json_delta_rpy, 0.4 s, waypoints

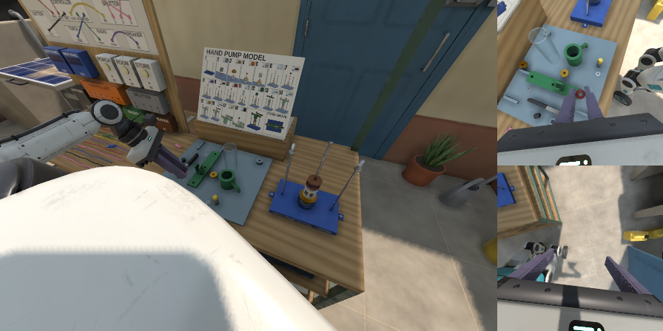R 337 -381 367, 0 0 -100, 0 -100 0, 128. L 257 504 107, 38 -31 -87, -63 -77 0, 22. Base. Head 45 46. Camera 127 57 551, 50 49 -71, 70 -71 0

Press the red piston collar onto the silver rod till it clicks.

{"right": {"position": {"x": 0.0, "y": 0.1, "z": 0.2}}, "left": {"position": {"x": 95.5, "y": -82.8, "z": 74.1}, "rotation": {"roll": -0.3, "pitch": -0.5, "yaw": 12.0}, "grip": 0.00}, "base": {"forward": -0.2, "left": 0.1, "turn_left": 0.0}}
